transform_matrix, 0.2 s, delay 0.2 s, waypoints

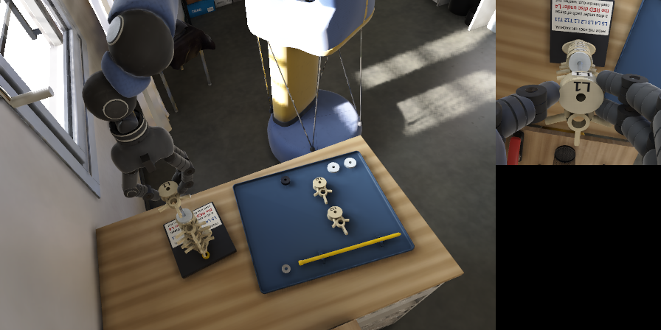R 307 -1036 344, 2 0 -100, 35 94 1, 33, tips 0 -28 176, 15 26 178, -15 28 178. Base. Camera 742 -1154 935, -46 37 -81, 74 67 -11
matrix: -0.935 0.353 0.019 0.307 0.353 0.936 -0.002 -1.036 -0.019 0.005 -1.000 0.344; gripper: 0.033; thumb: 0.000 -0.028 0.176; index: 0.015 0.026 0.178; middle: -0.015 0.028 0.178
base: 0.000 0.000 0.000

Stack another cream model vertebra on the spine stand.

matrix: -0.934 0.353 0.053 0.305 0.353 0.936 -0.013 -1.037 -0.055 0.007 -0.998 0.330; gripper: 0.018; thumb: 0.000 -0.013 0.171; index: 0.015 0.015 0.174; middle: -0.015 0.016 0.174
